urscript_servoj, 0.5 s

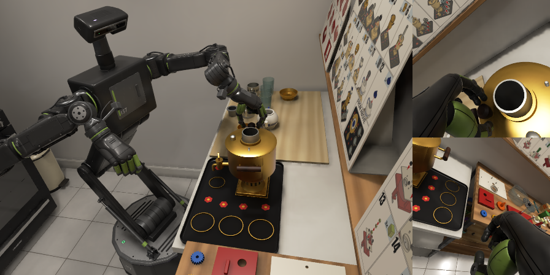R joints 98 81 -76 133 -102 83 -129, 392 -301 256, 0 0 -100, 100 0 0, 8, tips 17 31 106, 18 64 108, 7 43 74, -10 41 66, -22 39 60. L joints 98 19 -85 79 59 -98 84, 600 95 250, -1 1 -100, -88 -48 0, 36, tips 15 -21 124, 24 -72 125, 7 -72 125, -10 -41 65, -22 -40 59. Torso joints 376. Base. Camera 1024 -708 827, -51 65 -56, 83 55 -12
servoj([1.7181, 1.4209, -1.3185, 2.3183, -1.7868, 1.4440, -2.2428]) # right
rq_move(235) # right
set_thumb([0.017, 0.031, 0.106]) # right
set_index([0.018, 0.064, 0.108]) # right
set_middle([0.007, 0.043, 0.074]) # right
set_ring([-0.010, 0.041, 0.066]) # right
set_little([-0.022, 0.039, 0.060]) # right
servoj([1.7104, 0.3252, -1.4787, 1.3785, 1.0262, -1.7032, 1.4659]) # left
rq_move(160) # left
set_thumb([0.015, -0.021, 0.124]) # left
set_index([0.024, -0.072, 0.125]) # left
set_middle([0.007, -0.072, 0.125]) # left
set_ring([-0.010, -0.041, 0.065]) # left
set_little([-0.022, -0.040, 0.059]) # left
set_torso([0.376])
set_base([0.000, 0.000, 0.0000])

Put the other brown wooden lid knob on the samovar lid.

servoj([1.7189, 1.4198, -1.3180, 2.3185, -1.7863, 1.4454, -2.2420]) # right
set_thumb([0.017, 0.031, 0.107]) # right
set_index([0.018, 0.063, 0.108]) # right
set_little([-0.021, 0.039, 0.060]) # right
servoj([1.7238, 0.5799, -1.4667, 1.6837, 1.0697, -1.7390, 1.4949]) # left
rq_move(147) # left
set_thumb([0.015, -0.018, 0.124]) # left
set_index([0.024, -0.075, 0.125]) # left
set_middle([0.007, -0.074, 0.125]) # left
set_ring([-0.010, -0.040, 0.065]) # left
set_base([0.000, 0.000, -0.0002])
